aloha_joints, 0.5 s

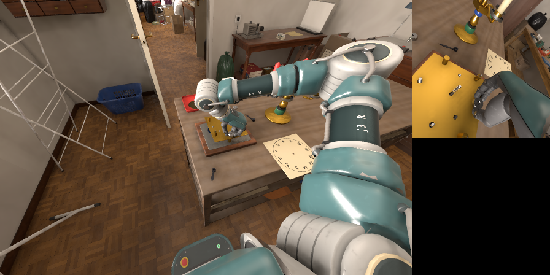R joints 112 48 -120 115 -93 108 -17, 447 -257 931, 1 0 -100, -21 -98 0, 17, tips 15 28 124, 24 60 125, 7 61 126, -10 41 57, -22 42 51. Torso joints 639. Base. Head -20 50. Camera 126 -31 1356, 60 -22 -77, -34 -94 0
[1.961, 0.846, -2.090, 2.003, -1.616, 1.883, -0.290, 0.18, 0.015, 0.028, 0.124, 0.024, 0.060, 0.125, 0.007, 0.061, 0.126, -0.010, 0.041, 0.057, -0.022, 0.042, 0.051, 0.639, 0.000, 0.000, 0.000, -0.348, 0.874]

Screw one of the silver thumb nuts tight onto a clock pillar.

[1.931, 0.803, -2.123, 1.642, -1.081, 1.858, 0.426, 0.02, 0.016, 0.038, 0.121, 0.023, 0.054, 0.124, 0.006, 0.054, 0.123, -0.011, 0.042, 0.057, -0.021, 0.042, 0.052, 0.641, 0.000, 0.000, 0.000, -0.347, 0.873]
